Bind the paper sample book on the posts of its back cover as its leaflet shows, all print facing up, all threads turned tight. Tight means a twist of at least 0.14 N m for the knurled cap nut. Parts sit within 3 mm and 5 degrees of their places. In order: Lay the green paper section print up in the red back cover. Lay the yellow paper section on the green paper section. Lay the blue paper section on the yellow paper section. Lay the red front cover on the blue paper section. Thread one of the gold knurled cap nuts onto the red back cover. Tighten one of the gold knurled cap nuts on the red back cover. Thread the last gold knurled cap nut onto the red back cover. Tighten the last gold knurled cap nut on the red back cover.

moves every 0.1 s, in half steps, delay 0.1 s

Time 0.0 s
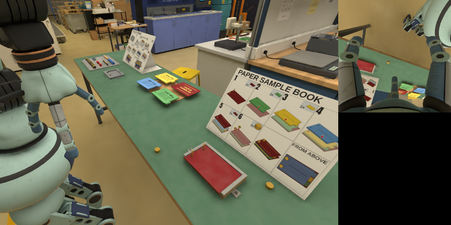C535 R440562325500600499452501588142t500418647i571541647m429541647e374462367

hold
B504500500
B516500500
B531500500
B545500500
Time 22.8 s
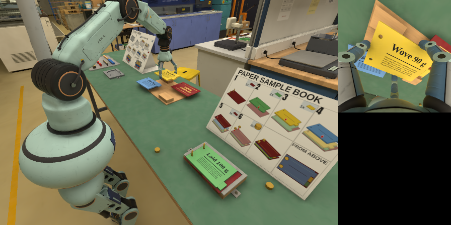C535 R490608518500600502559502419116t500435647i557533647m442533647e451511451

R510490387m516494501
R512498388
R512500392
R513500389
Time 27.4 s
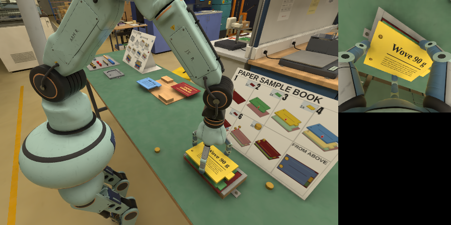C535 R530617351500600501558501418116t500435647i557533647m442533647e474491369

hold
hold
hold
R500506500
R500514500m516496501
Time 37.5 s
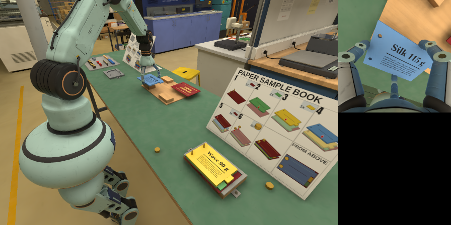C535 R464610506500600502563501422117t500433647i558532647m442532647e439493443

R544484399
R544492399497502501500
R545498397
R544500399
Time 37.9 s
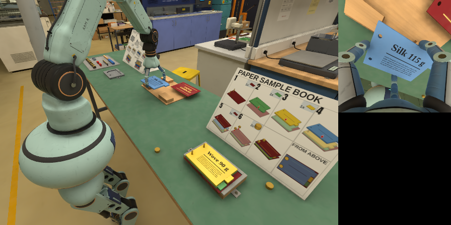C535 R473606485500600502562501422117t500434647i557533647m442532647e442483429

R545500397500502500500
R545498402m515494501
R545498397
R544500399
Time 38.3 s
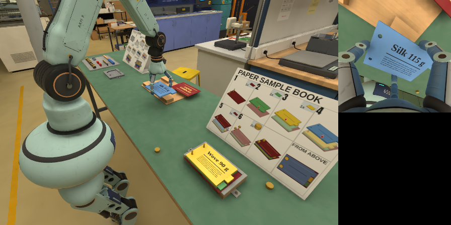C535 R482606462500600502561502421117t500434647i557533647m442532647e445478418

R545500397498502499500
R546498400
R545500397
R545500397498502499500
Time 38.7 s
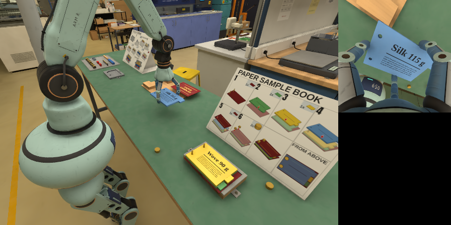C535 R492606440500600502561502421117t500434647i557533647m442532647e448476408

R545500397
R547500398
R547500398
R545500397498502499500
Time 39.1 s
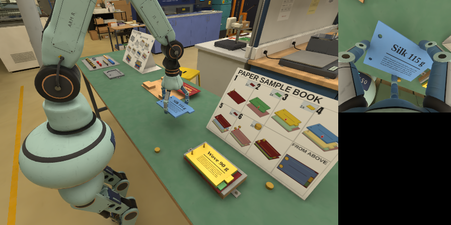C535 R501606418500600503560502420117t500434647i557533647m442532647e452475399

R544500399
R546500395
R546500400498502499500
R546500400
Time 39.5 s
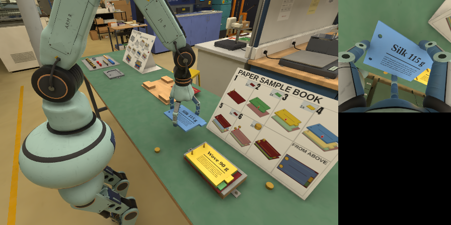C535 R511606395500600503560502420117t500434647i557533647m442532647e457476390

R547500398
R545502397t499506500i486496501m515495501
R544506399498502499500
R544510403
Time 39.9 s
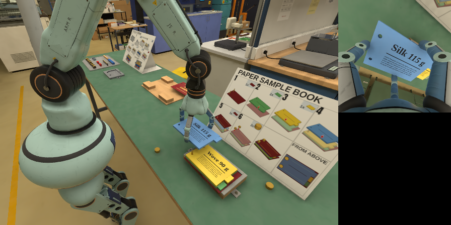C535 R520606373500600503559502419117t500434647i557533647m442533647e463480380

R539516412
R532522429
R521524454
R511520476
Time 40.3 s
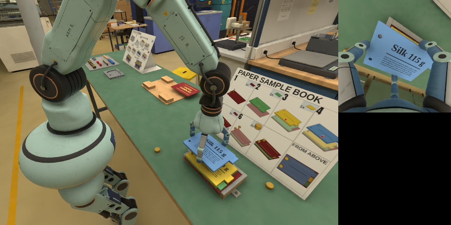C535 R528610354500600503558502419117t500434647i557533647m442533647e470486371

R503512490
hold
hold
hold
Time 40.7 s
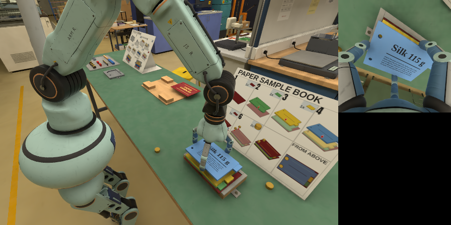C535 R530613351500600502558502419117t500434647i557533647m442533647e472489369

R501506503
R503514504498502499500t499505501
R503516504
R500512500
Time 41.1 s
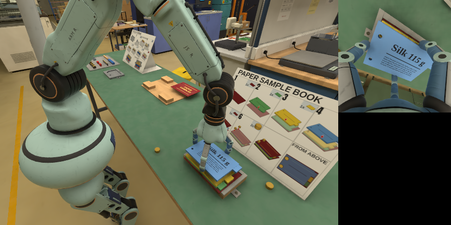C535 R530615351500600501557501418117t500434647i557533647m442533647e473489369

R498506499
R500502500
hold
hold
hold
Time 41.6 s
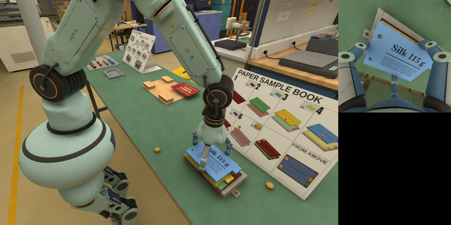C535 R530616351500600501557501418117t500434647i557533647m442533647e474490369

hold
R501500498
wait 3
R500500500
R500504500
R500506500
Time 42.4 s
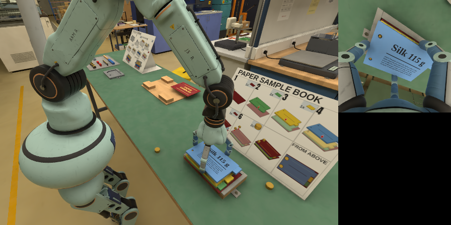C535 R530616351500600501557501418117t500434647i557533647m442533647e474490369

R500506500t499504501i486497501
hold
Rt499504500m516495501
Rt499505500
Rt499504500
Rt499504501
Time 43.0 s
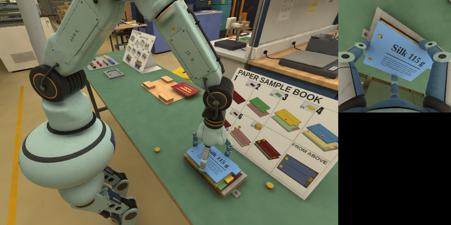C535 R530617351500600501557501418117t500433647i557533647m442533647e475491369

R500504500500498500500t499504501
R500508500t499504501
R500508500t499504500
Rt499504500
Rt499504500
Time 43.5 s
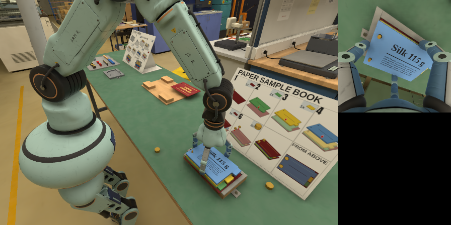C535 R530619351500600501558501419117t500433647i557533647m442533647e475492368

Rt499504501
Rt499503501i490498501m512496502
Rt500501500i497499500m504499500
Rt500499500i501501500m499501500
Rt500497500i503502500m497502500
Rt500495500i504503500m496502500
Rt500492500i507504500m493504500
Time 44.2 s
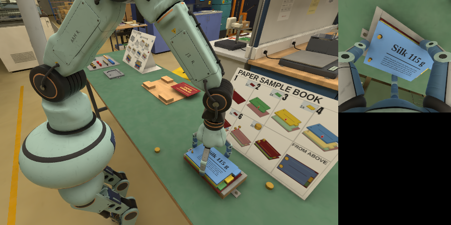C535 R530619351500600501558501419121t500432647i559534647m440534647e475492368

Rm495503500
hold
hold
hold
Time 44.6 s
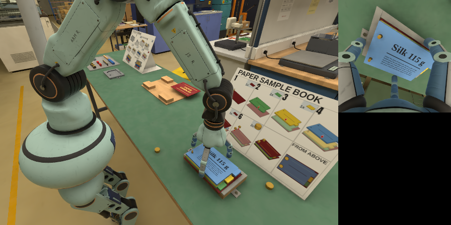C535 R530619351500600501558501419137t500424647i566538647m434538647e475492368

hold
hold
R499482502t500497500i502501500m498502500
R498462508
R487448532
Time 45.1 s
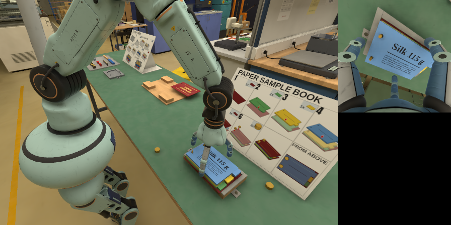C535 R530616351500600501558501419140t500422647i567539647m433539646e475491369

R473444558
R463460580
R459482596
R458494605
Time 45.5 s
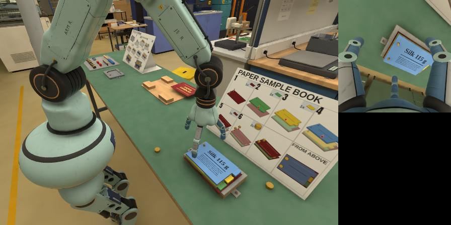C535 R524607365501600501558500419142t500421647i568540647m432540646e466482375

R460498606502498501500
R463500605
R468500603
R471498607
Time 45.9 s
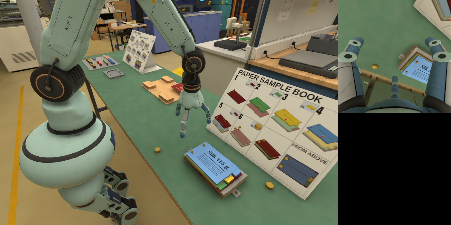C535 R516606387501600501559500419142t500421647i568539647m432540646e460478386

R474500609501498503500
R478500611
R483500609
R485500610
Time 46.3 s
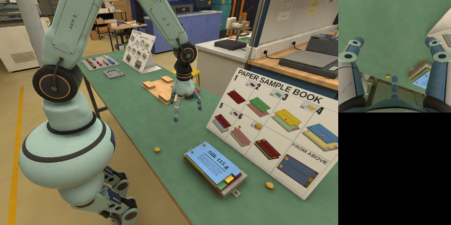C535 R511606411500600500559500420142t500421647i568539647m432540646e457477396

R488500612
R494502611
R497500613
R501500610502498501500
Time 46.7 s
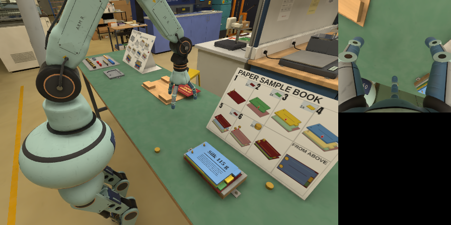C535 R509606435500600500559500420142t500421647i568539647m432540646e457480406

R504500609
R506502609
R510502611
R514502611501498498500
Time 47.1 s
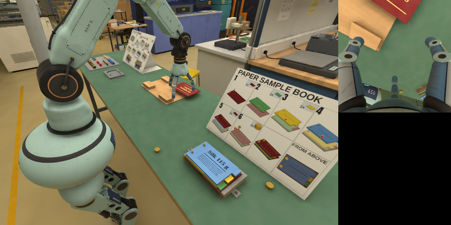C535 R510606456500600501560501420142t500421647i568539647m432540646e459486417

R518504608
R521510607
R524518602
R522526592502498501500
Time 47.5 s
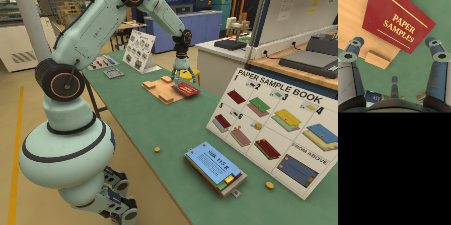C535 R514608483500600500561500420142t500421647i568539647m432540646e462497430

R517532573
R512532545
R506526522
R502514508
